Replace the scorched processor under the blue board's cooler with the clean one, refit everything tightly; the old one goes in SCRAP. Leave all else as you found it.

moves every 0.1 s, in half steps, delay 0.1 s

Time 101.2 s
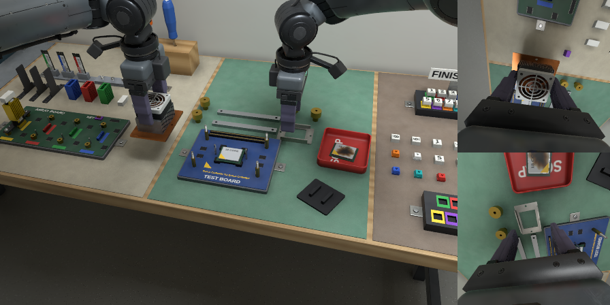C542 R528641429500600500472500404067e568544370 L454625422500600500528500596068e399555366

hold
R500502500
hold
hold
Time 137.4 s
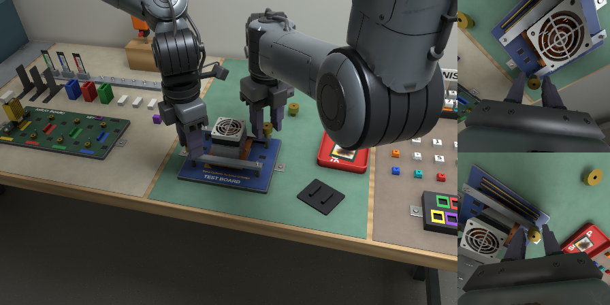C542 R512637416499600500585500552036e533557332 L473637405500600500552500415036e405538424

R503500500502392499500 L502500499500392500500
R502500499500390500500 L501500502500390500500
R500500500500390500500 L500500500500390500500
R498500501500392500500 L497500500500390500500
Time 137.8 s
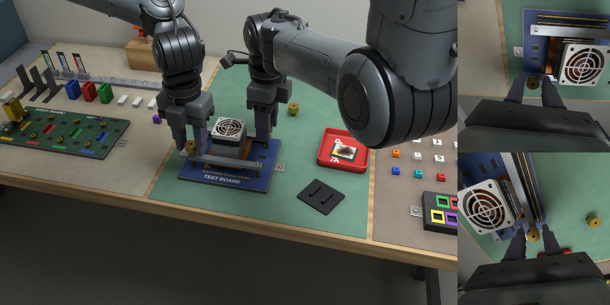C542 R512637416500600500519500598036e539558334 L473637405500600500598500481036e400544413

R500500500500392500500 L500500500500392500500
R500500500500392500500e529498526 L500500500500392500500
R500500500500392500500 L502500499500390500500
R502500499498390501500 L500500500500390500500
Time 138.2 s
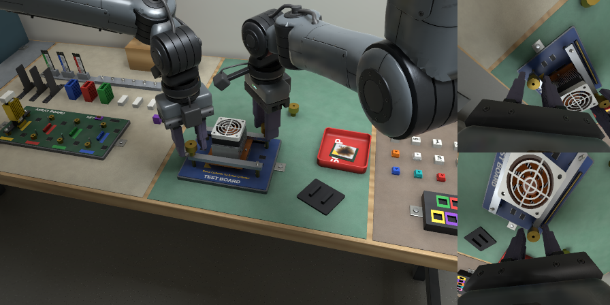C542 R512637417500600501440500580036e546557339 L473637405500600499580500560036e397550400

R499500498497390500500 L500500500501392502500
R498500501500392500500e537490547 L500500500501392502500
R501500502500392500500 L503500500502390499500
R503500500500392500500 L503500500502392499500
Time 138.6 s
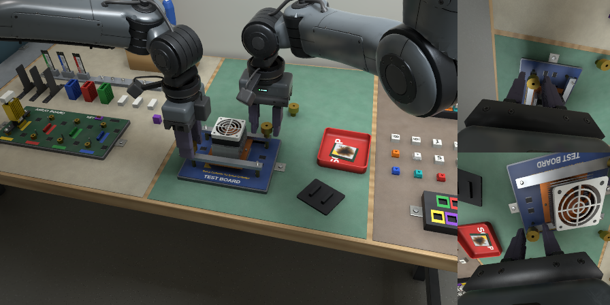C542 R512637417500600501400500508036e554555348 L473637405500600500509500600036e396554384

R499500498498392501500 L499500498500392500500
R500500500497392500500 L500500500500392500500
R501500502500392500500 L500500500500392500500
R498500501500392500500 L501500502501392502500
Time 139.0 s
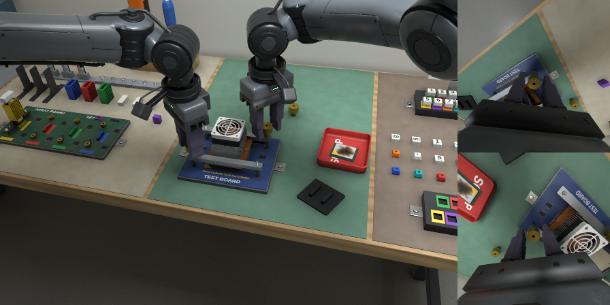C542 R512637417500600500427500431036e562550359 L473637405500600499432500573036e396555370

R502500499500392500500 L500500500503392500500
R498498501500392500500 L500498500502392499500
R500498500500392500500 L500500500500392500500
R500500500500390500500 L500500500500392500500
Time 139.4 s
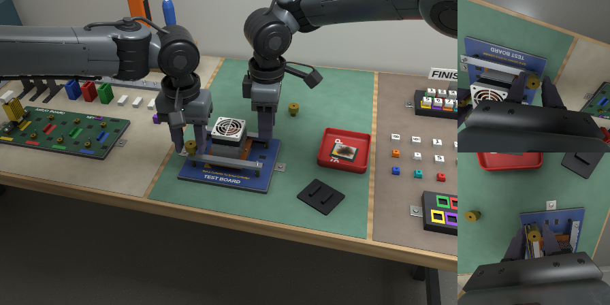C542 R512637417500600501501501400036e568544370 L473637405500600500400500498036e399555361

R500500500499390498500 L501500502501392502500
R497500500499392498500 L500500500501392502500
R498500501500392500500 L500500500502392499500
R500500500498390501500 L500500500502390499500
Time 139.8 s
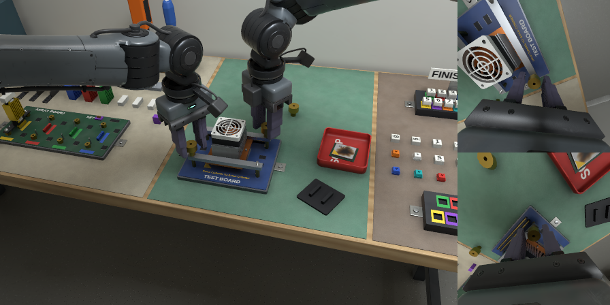C542 R512637417501600500575500434036e570537379 L473637405500600500434500425036e404555354

R500498500498390501500 L500500500501392502500e529500481
R501498502500390500500 L500500500501392502500
R500500500500390500500 L500500503500392500500
R499500498500392500500 L500500500500390500500e551494472
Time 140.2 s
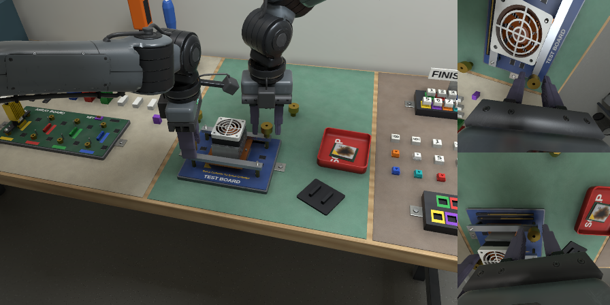C542 R512637417500600500599500512036e571530388 L473637405500600500512500401036e413554348

R500500500500392500500 L500500500500392500500
R498500501500398500500 L500500500500400500500
R502500499500436500500 L500500497498438501500e538494487
R500498500 L500500500500480503500
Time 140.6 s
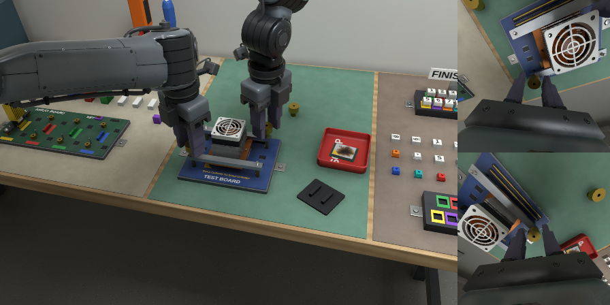C542 R512637417500600501563499578036e569524395 L473637404501600500578499437036e424552342

L497500502501498502500
R500500500500500500465 L500500500500502500465
hold
hold
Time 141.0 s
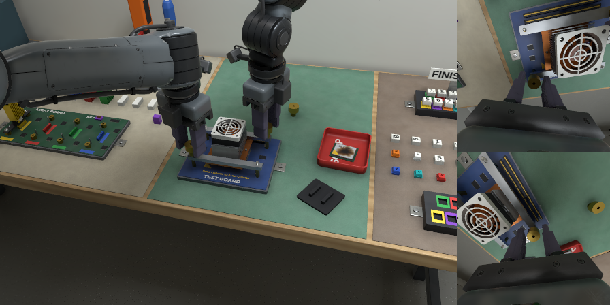C542 R512637416500600500560500580036e570524395 L473637405500600500580500440036e424553343

hold
hold
hold
hold
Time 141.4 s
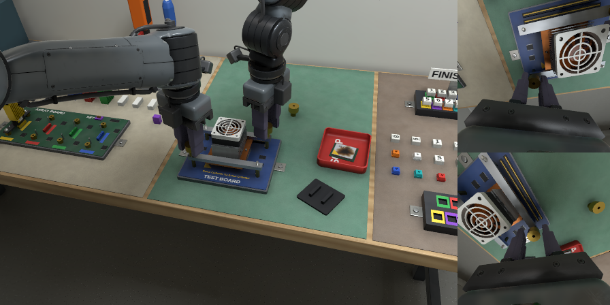C542 R512637416500600500560500580036e570524395 L473637405500600500580500439024e424553343

hold
hold
hold
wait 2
R500500500500546500500 L501500502500546500500
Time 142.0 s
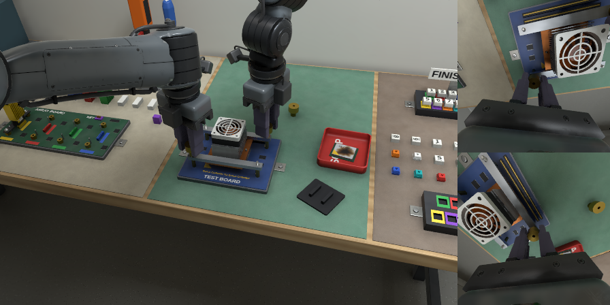C542 R512637416500600500560500580024e570524395 L473637405500600500580500439024e424553343

R500500500500594500500 L501500502500592500500
R500500500500610500500 L501500502502608499500e433510534
R500500500500610500500 L501500502502610499500
R498500501500610500500 L501500502500612500500
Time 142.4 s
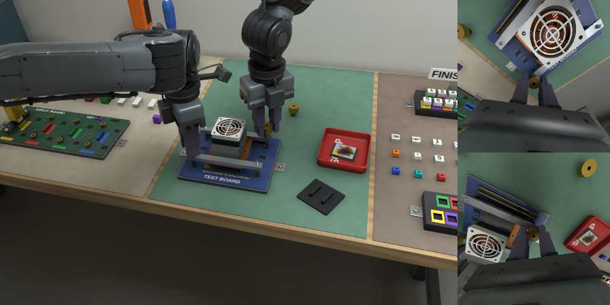C542 R512637416500600500599500516024e571531387 L473637405500600500517500401024e411555349

R498500501501610502500 L501500502500612500500
R498500501501610502500e499526466 L501500502500612500500
R500500500501610502500 L501500502502612499500
R498500501501608502500 L500500500502610499500
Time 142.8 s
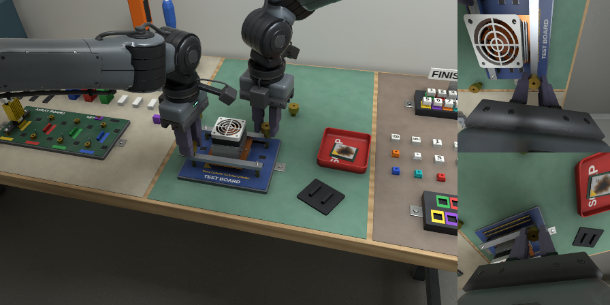C542 R512637416500600500578500437024e570537379 L473637405500600500438500422024e403555355

R498500501501610502500 L500500500503610500500
R498500501501610502500 L500500500503612500500
R498500501501610502500 L500500500500612500500
R498500501501610502500 L500500500500610500500
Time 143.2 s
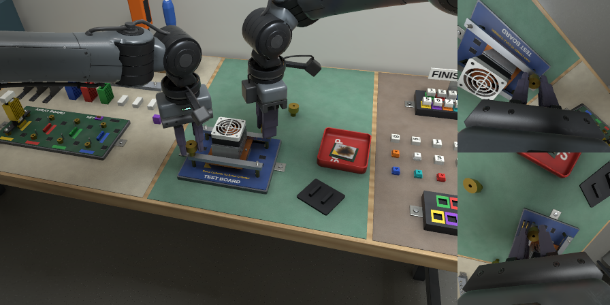C542 R512637416500600500505500400024e567544370 L473637405500600500400500495024e398555361

R498500501501608502500 L500500500500610500500e485500544
R498500501501608502500 L500500500500610500500
R498500501500610500500 L500500500500610500500
R498500501500610500500 L500500500500608500500
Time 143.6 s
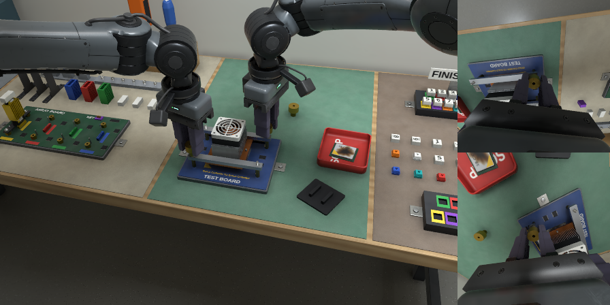C542 R512637416500600500430500429024e562550359 L473637405500600500429500571024e396555371

R498500501501610502500 L500500500500608500500
R498500501501610502500 L500500500500610500500
R498500501500608500500 L500500500500610500500
R498500501500608500500 L500500500502608499500e500486580
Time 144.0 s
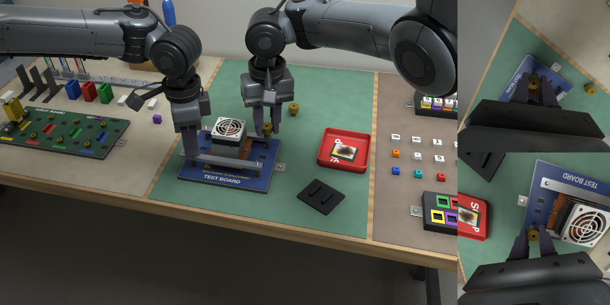C542 R512637416500600500400500505024e553555347 L473637405500600500505500600024e396554384

R498500501500610500500 L500500500502608499500
R498500501501608502500 L500500500500608500500
R500500500501608502500 L500500500500608500500
R500500500501608502500e473502473 L500500500500608500500
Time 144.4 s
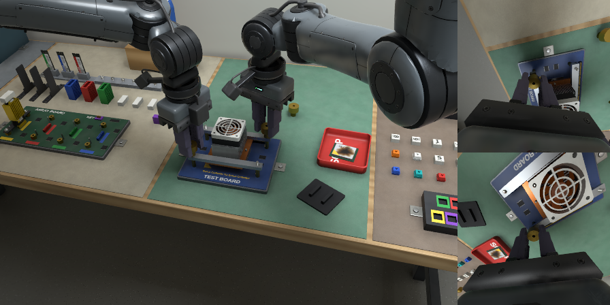C542 R512637416500600500437500577024e545557338 L473637405500600500578500563024e397550401

R498500501501610502500 L500500500502610499500
R498500501501610502500 L501500502502610499500
R498500501501608502500 L501500502500608500500
R500500500501608502500 L501500502500608500500
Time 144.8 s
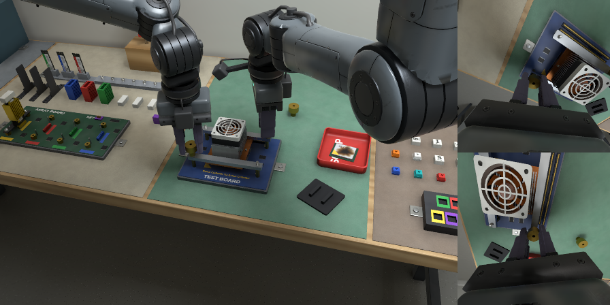C542 R512637416500600500515500599024e539557334 L473637405500600500599500485024e401543415

R500500500501608502500 L501500502500610500500
R500500500500608500500e475500496 L501500502500608500500
R500500500500602500511 L501500502500600500511
R500500500500562500500 L501500502500562500500
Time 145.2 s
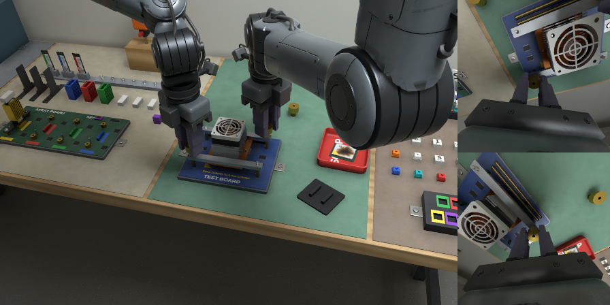C542 R512637416500600500583500556024e533557332 L473637405500600500557500418024e406537425

R500500500500520500500 L501500502500522500500
hold
hold
hold
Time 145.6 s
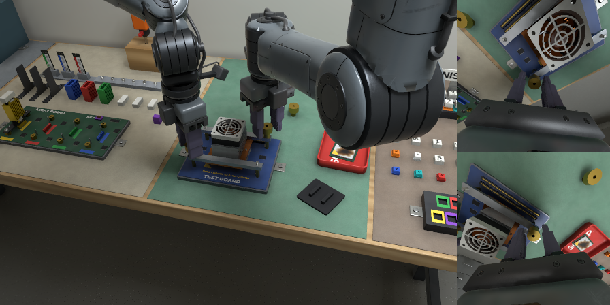C542 R512637416500600500588500548035e532557332 L473637405500600500548500412035e407536426

hold
hold
R498500501500454500500 L502500499500454500500
R498500501500406500500 L502500499500406500500
R503500500500390500500 L499500498500390500500
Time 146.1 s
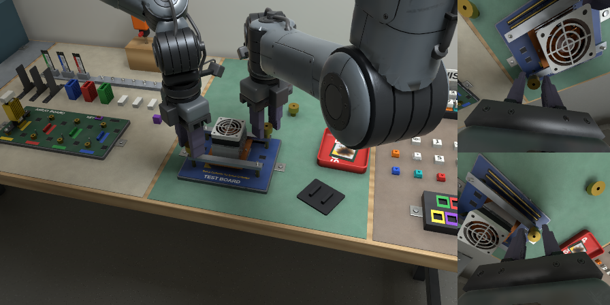C542 R512637417500600500566500576035e534557333 L473637405500600500575500434035e404539422

R502500499500390500500 L500500500502390499500
R500500500500392500500e531500512 L500500500500392500500
R500500500500392500500 L500500500500392500500
R501500502498392501500 L501500502500390500500
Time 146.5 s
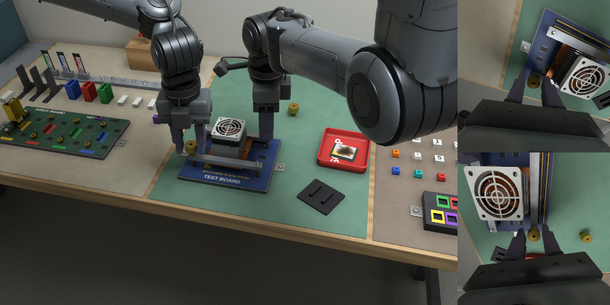C542 R512637417501600501487499599035e541557335 L473637405500600500599500512035e399545411

R499500498498392501500 L500500500500390500500
R498500501500392500500e531496532 L500500500501390502500
R500500500500392500500 L500500500500392500500
R501500502498390501500 L500500500500392500500
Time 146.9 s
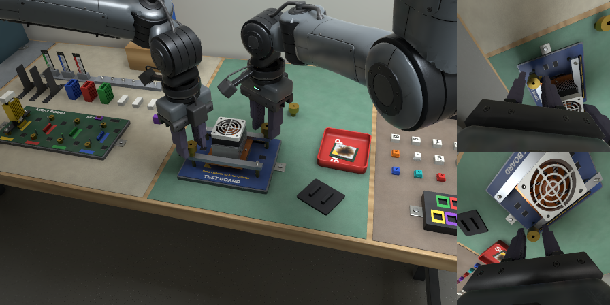C542 R512637417501600501418500557035e548556341 L473637405500600500557500582035e396551397

R497500500498390501500e536490545 L500500500500390500500
R500500500500392500500 L502500499500390500500
R503500500500392500500 L502500499500392500500
R499500498499392498500 L500500500501392502500
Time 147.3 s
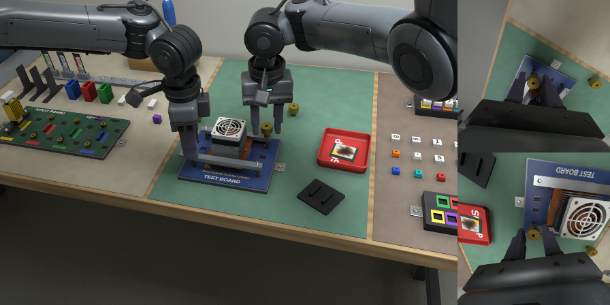C542 R512637417500600501403500477035e557554351 L473637405500600499477501597035e396554380

R499500498499392498500 L500500500503392500500
R501500502498392501500 L500500500502392499500
R501500502498392501500 L500500500500392500500
R500500500500392500500 L503498500500392500500
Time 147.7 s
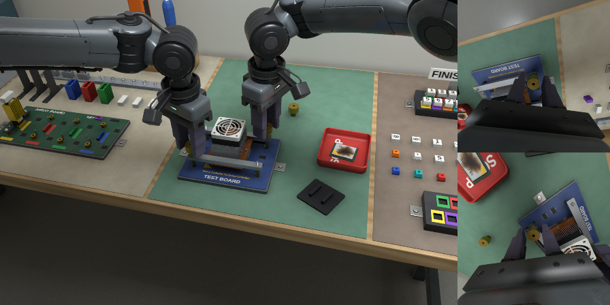C542 R512637417500600500452500412035e564548363 L473637405500600499412500548035e397555368

R497500500500390500500 L501498502502392499500
R500500500500390500500 L500500500503392500500
R500500500500392500500 L500500500501392502500
R500500500500392500500 L503500500500392500500
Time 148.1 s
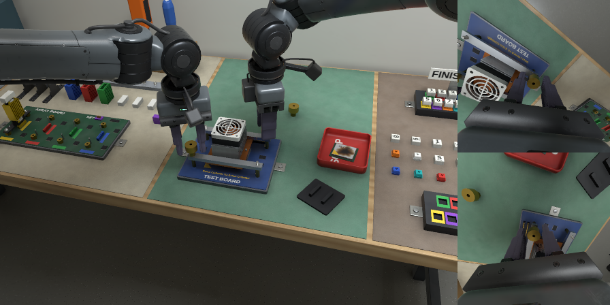C542 R512637416500600501533500406035e569542373 L473637405500600500406500467035e399555360

R500500500500392500500 L500500500500392500500
R498500501500390500500 L498500501500392500500
R500500500499390498500 L500500500501392502500e523500478
R500498500500392500500 L500500500501392502500
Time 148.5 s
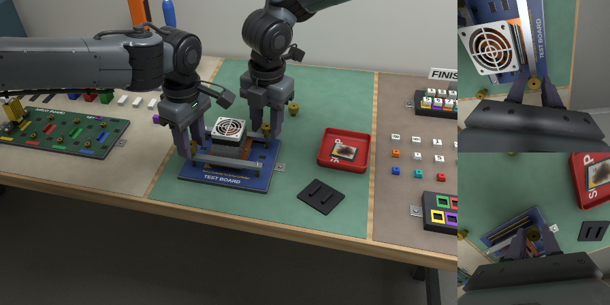C542 R512637416500600500592500461035e571535382 L473637405500600500461500408035e405555353

R498498501500392500500 L500500500501392502500
R500500500500390500500 L502500499500390500500e543498473
R498500501500398500500 L498500501500398500500
R500500500500436500500 L497502500501438502500
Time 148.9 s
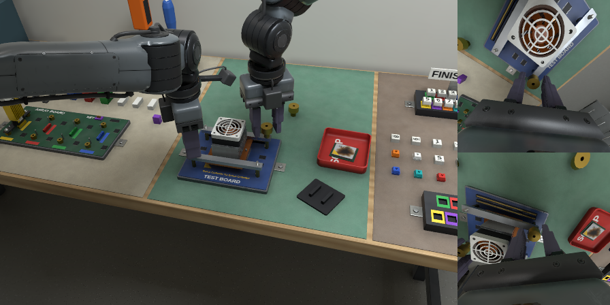C542 R512637417500600501592500540035e571528391 L473637405501600499541499409035e415554347

L500500500501480502500
hold
R500500500500500500465 L501500502500502500465
hold
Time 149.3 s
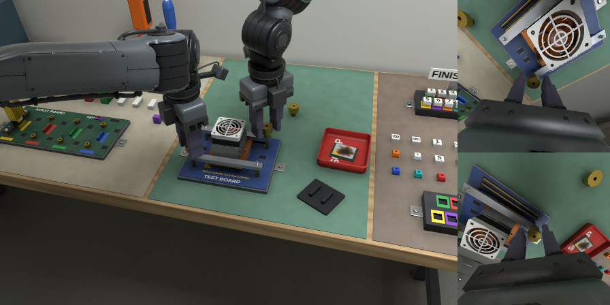C542 R512637416500600501587500549035e570527391 L473637405500600500549500413035e416554347

hold
hold
hold
hold
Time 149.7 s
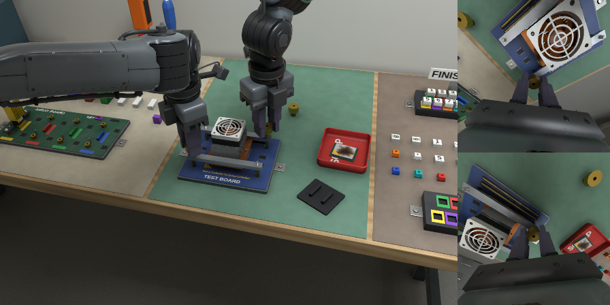C542 R512637416500600501587500549024e570527391 L473637405500600500548500413024e416554347

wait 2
R498500501498544501500 L500500500500544500500
R498500501498588501500 L500500500500586500500
R498500501500602500500 L500500500500600500500
R498500501500602500500 L500500500500604500500
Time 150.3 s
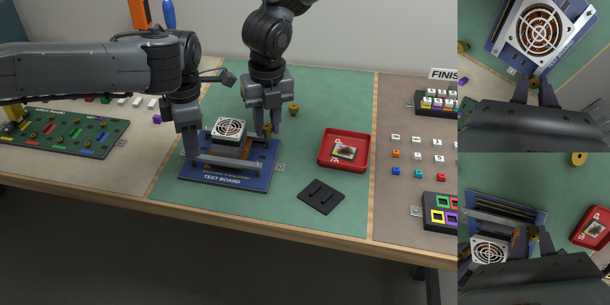C542 R512637416500600500600500500024e571532386 L473637405500600500499500400024e409555351

R498500501500604500500 L500500500500604500500
R498500501500604500500 L500500500500602500500e463500530
R498500501500604500500 L500500500500602500500
R498500501500604500500 L500500500500602500500
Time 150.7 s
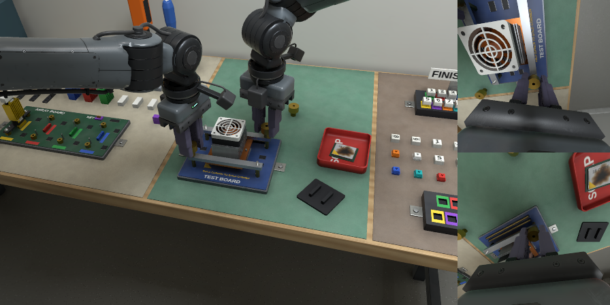C542 R512637416500600500570500429024e570538378 L473637405500600500428500430024e402555356

R498500501501602502500 L500500500500600500500
R498500501501602502500e489524466 L500500500502600499500
R498500501500604500500 L501500502502602499500
R498500501500604500500 L501500502500602500500
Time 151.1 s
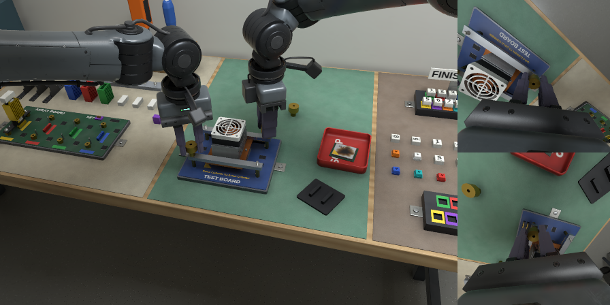C542 R512637416500600500500500400024e567544370 L473637405500600500400500501024e398555363

R498500501501602502500 L501500502500602500500
R498498501501602502500 L501500502502602499500
R498500501500604500500 L503500500502602499500e491498552
R498500501500602500500 L503500500500600500500
